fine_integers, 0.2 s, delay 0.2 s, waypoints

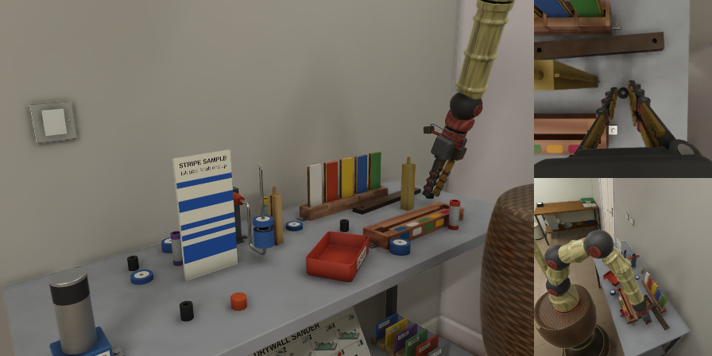R 497 -311 54, 34 -4 -94, -9 -100 1, 23. Camera -116 905 442, 72 -64 -25, -67 -74 -4
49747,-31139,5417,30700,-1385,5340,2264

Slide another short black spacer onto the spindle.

48365,-30133,10192,30716,-1381,5314,1750
